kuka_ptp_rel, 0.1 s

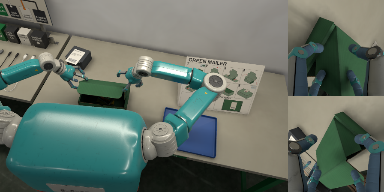R joints 76 59 -64 126 -103 69 98, 421 -116 1076, 31 36 -88, -94 27 -21, 93, tips 0 -53 123, 52 0 123, 0 54 123, -53 0 123. L joints 50 57 -49 112 -98 60 47, 458 143 997, 20 -57 -80, 95 -9 31, 66, tips 0 39 123, 39 0 123, 0 -40 123, -40 0 123. Torso joints 510. Base. Camera -297 -189 1983, 57 -1 -82, 7 -100 6

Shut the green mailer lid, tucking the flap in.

R: PTP_REL {A1 2.50, A2 -3.58, A3 -0.45, A4 -0.97, A5 0.18, A6 3.44, A7 6.08}
L: PTP_REL {A1 0.03, A2 -0.03, A3 -0.01, A4 -0.07, A5 0.03, A6 0.02, A7 -0.03}
L: GRIP(65.4)
